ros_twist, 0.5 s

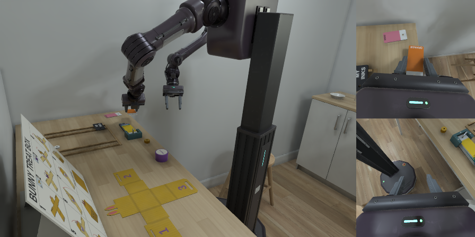R 338 85 905, -52 42 -75, 63 78 1, 59. L 479 260 889, 56 -28 -77, -45 -89 0, 44. Base. Camera -582 1044 1379, 63 -68 -38, -72 -69 5

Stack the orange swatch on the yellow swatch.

right_twist: {linear: {x: -0.001, y: 0.000, z: 0.000}, angular: {x: 0.00, y: 0.00, z: 0.00}}
right_gripper: {position: 0.059}
left_twist: {linear: {x: -0.190, y: 0.070, z: -0.006}, angular: {x: -0.02, y: -0.06, z: 0.26}}
left_gripper: {position: 0.032}
cmd_vel: {linear: {x: 0.000, y: 0.000}, angular: {z: 0.000}}
